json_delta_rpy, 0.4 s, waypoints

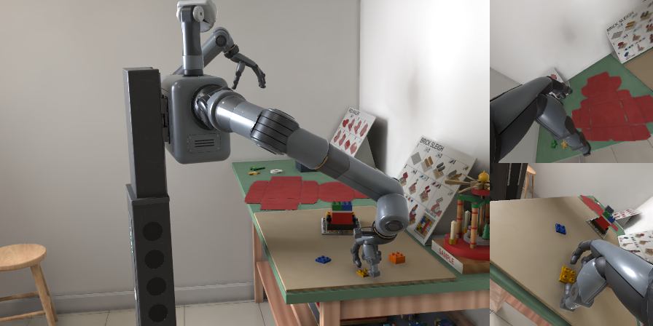R 404 -450 17, 0 4 -100, 7 100 4, 25, tips 17 18 108, 27 75 109, 6 44 75, -13 40 67. L 363 486 447, 0 0 -100, -100 0 0, 96, tips 17 13 122, 29 -106 123, 6 -107 125, -18 -107 121. Base. Camera -284 -1769 629, 26 94 -21, 96 -27 -3

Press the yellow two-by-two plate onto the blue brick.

{"right": {"position": {"x": 0.5, "y": 0.2, "z": -10.6}, "rotation": {"roll": -0.1, "pitch": -0.1, "yaw": 0.0}, "grip": 0.17, "thumb": {"thumb_x": 0.0, "thumb_y": 4.5, "thumb_z": 0.0}, "index": {"index_x": -0.4, "index_y": -8.7, "index_z": 0.0}, "middle": {"middle_x": 0.0, "middle_y": 0.1, "middle_z": -0.2}, "ring": {"ring_x": 0.0, "ring_y": 0.0, "ring_z": -0.7}}, "left": {"position": {"x": 0.1, "y": 0.0, "z": 0.0}}}
